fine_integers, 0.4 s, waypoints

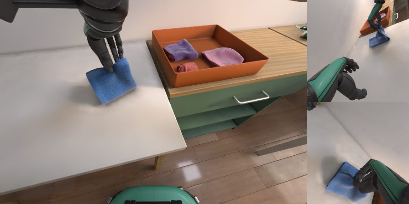R 509 126 905, 7 3 -100, 85 53 7, 0, tips 16 36 124, 21 51 126, 6 49 126, -13 47 121, -28 49 110. L 415 470 931, 12 -9 -99, -82 55 -15, 66, tips 15 -6 124, 21 -88 125, 4 -88 125, -12 -88 121, -27 -88 110. Base. Head 0 32. Camera 244 0 1089, 60 0 -80, 0 -100 0
50887,12631,90467,15053,27068,935,0,1573,3598,12448,2072,5069,12572,566,4861,12635,-1285,4722,12132,-2764,4946,10955,41478,47038,93103,-14410,27092,-2081,6607,1527,-644,12397,2073,-8750,12550,397,-8752,12544,-1229,-8807,12114,-2686,-8755,10967,0,0,0,-14,5589

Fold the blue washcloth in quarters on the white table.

53337,14161,89724,14880,26797,1564,0,1931,7161,10712,1900,2893,11575,493,3734,12014,-1282,4704,12123,-2763,5024,10954,41474,47019,93129,-14408,27091,-2083,6581,1525,-675,12398,2062,-8761,12506,362,-8745,12521,-1224,-8811,12110,-2778,-8893,10992,-7,4,0,-7,5588
